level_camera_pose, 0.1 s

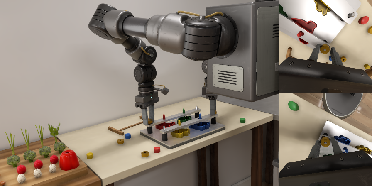R 298 431 1289, 0 100 0, -34 0 -94, 36. L 6 432 1231, 0 100 0, -59 0 -81, 36. Base. Camera 1347, -2 24 97, 100 8 0
R574608572500600500466500406036 L502608558500600500441500419036 B500500500

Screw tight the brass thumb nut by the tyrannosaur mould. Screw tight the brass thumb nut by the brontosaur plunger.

R575608572500600500505500400036 L502608558500600500477500403036
